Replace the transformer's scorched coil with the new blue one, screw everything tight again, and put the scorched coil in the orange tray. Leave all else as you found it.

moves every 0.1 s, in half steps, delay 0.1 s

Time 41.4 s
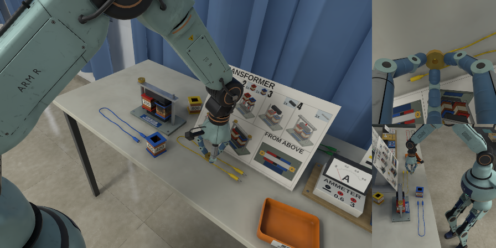C540 R529641372499600500519500598022t500480646i519514647m489507644e474515344

R529564450499558498500
R515554474499528498500t501516492m507499497
R506536489500510500500
R501520497
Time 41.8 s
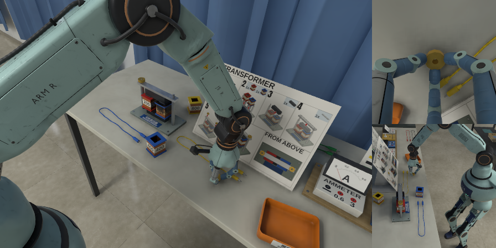C540 R535654363500600500553500585022t500480646i519513647m489508644e483523342

Rt501513494i484481489m503501500
R498506501t501515493i483480487m504500498
Rt501515492i482479486m506499497
Rt501515492m506499497
Rt501512495i484487492m504500499
R498504501t500504499i495494498m501500500
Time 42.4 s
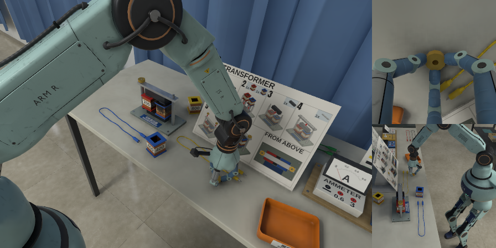C540 R535655362500600500553500585022t500480645i519513646m489508644e484525342

R498502501t500499500i501500500m499501500
R498500501t500497500i503501500m497502500
R498494501t500495500i504502500m496503500
R495478504499504498500t500490501i508503500m487507501
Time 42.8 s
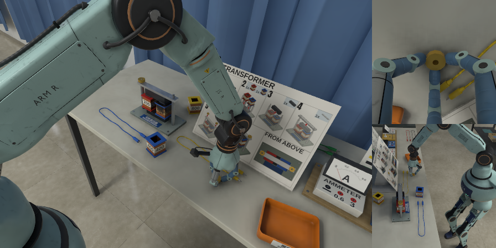C540 R535655362500600500553500585026t500478646i521515646m487509645e484524342

R488462512500512500500t500492501i506501500
R467450530500536500500i503499500m491504501
R445446548500562500500t500499500
R427444567500580500500m498500501
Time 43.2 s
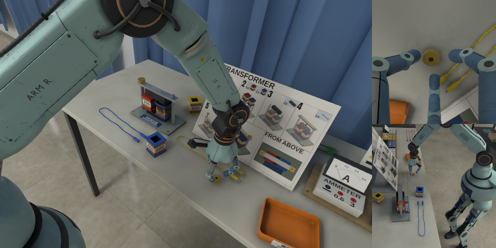C540 R531648365500600500564500577045t500469646i527516646m476515646e479519342

R419446579501590502500
R417448584501594502500
R419452585501596502500
R419454590501598502500
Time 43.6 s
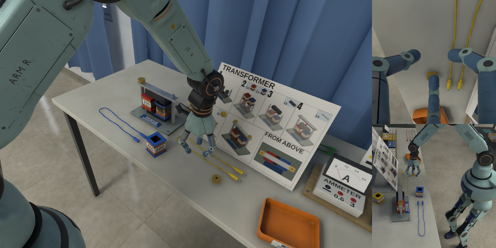C540 R513635384501600500599499514046t500469646i527516646m473515647e462508348

R420456592502596504500
R424458590502596504500
R425458594501598502500
R428462595501596502500
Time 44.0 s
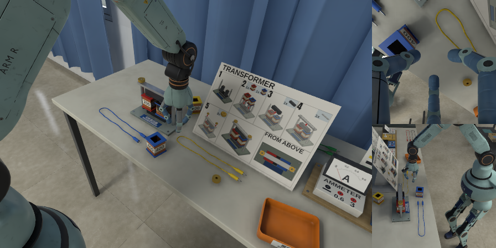C540 R495625404500600500583500444045t500469646i527516646m473515647e451505353

R429462596501596502500
R428464601501596502500
R431464602501590502500
R434466603501572502500
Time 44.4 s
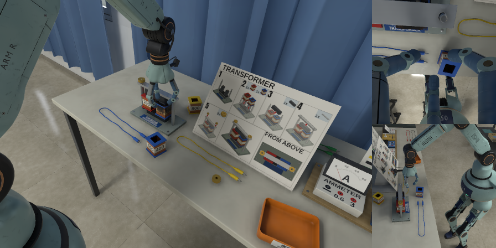C540 R482618422500600500534499406045t500469646i527515646m473515647e446507359

R436468604501552502500
R439472605501528502500
R445476598
R456488580
